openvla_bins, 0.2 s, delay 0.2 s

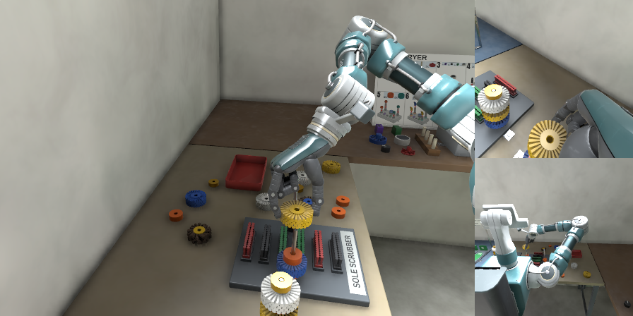R 102 93 601, 3 99 10, -100 4 -9, 36, tips 15 9 125, 16 76 126, 6 45 62, -10 43 56, -22 42 51. Base. Camera 538, 1 -89 -45

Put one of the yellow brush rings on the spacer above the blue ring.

128 134 131 128 128 128 55 128 128 128 128 128 128 128 128 128 128 128 128 128 128 128 128 128 128
